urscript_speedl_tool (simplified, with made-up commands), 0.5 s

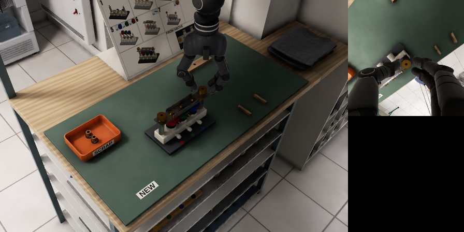R 104 647 749, 5 100 0, 100 -5 -1, 28, tips 0 -26 177, 15 25 178, -15 25 178. Base. Camera 785, 3 72 69, 100 -4 0

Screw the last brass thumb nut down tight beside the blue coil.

speedl(in_tool([-0.005, 0.001, -0.001, -0.01, 0.08, -1.91]), a=5)
rq_move(207)
set_thumb([0.000, 0.000, 0.000])
set_index([0.000, 0.000, 0.000])
set_middle([0.000, 0.000, 0.000])
set_base([0.000, 0.000, 0.000])
